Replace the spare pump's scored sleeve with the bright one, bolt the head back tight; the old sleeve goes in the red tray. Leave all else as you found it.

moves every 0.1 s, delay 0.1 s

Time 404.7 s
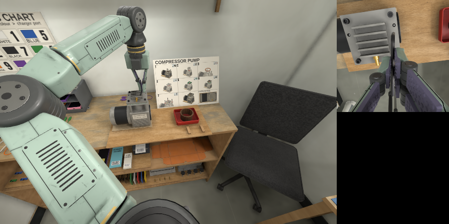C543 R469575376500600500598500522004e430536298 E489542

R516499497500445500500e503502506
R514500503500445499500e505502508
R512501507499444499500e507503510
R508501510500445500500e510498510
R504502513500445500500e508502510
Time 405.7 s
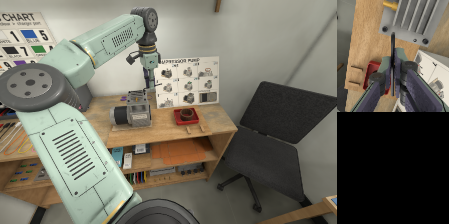C543 R476576382500600500454500589004e435536304 E489542

hold
hold
R500505493
R501509488
R500507491499499500500
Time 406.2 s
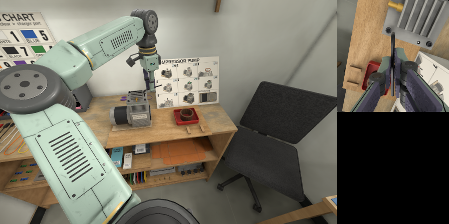C543 R476578379500600501454499589004e433536302 E489542

R500505497
R500506500
R500506500
R500505500
hold
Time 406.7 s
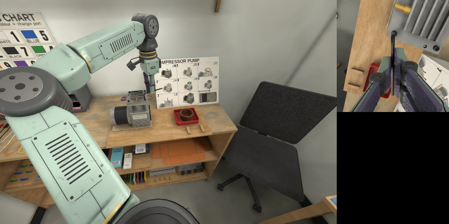C543 R477580379500600500453500588004e433537302 E489542

hold
hold
R499498500
R499495500
R500495500
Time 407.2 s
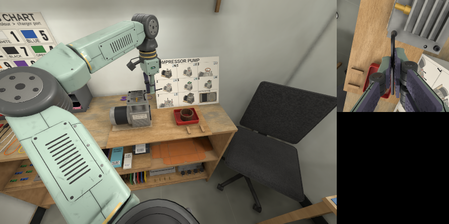C543 R476579378500600499453501588004e433536302 E489542

hold
hold
hold
R500501501
R500503502
R500505502
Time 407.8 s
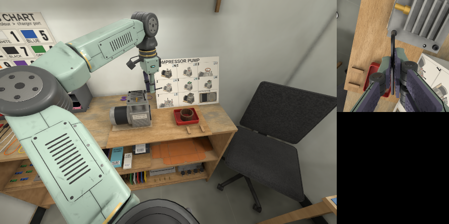C543 R477579379500600499453501588004e433536302 E489542

R500506501
hold
hold
hold
R500498500
R500495500
